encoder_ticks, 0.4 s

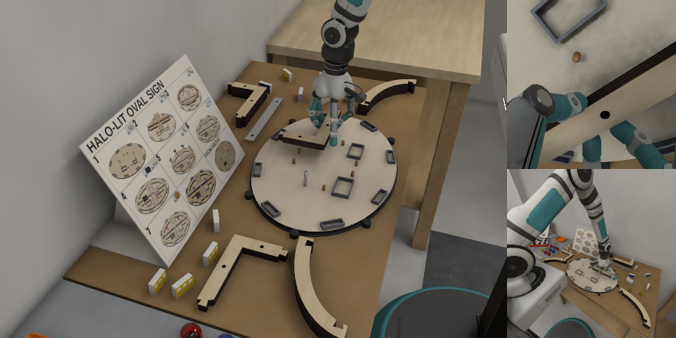R joints 18 47 113 3 20 -16, 497 -125 67, 2 0 -100, 100 -8 2, 31, tips 0 -20 147, 113 -36 129, 14 21 147, -15 21 147, -113 -36 129. Torso joints 858. Base. Camera 377 1045 786, 22 -77 -60, -96 -27 -1
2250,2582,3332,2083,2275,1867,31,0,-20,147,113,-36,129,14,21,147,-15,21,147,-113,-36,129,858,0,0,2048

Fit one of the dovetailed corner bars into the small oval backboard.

2250,2598,3325,2086,2265,1864,16,0,-4,139,113,-36,129,10,10,142,-11,11,143,-113,-36,129,858,0,0,2048
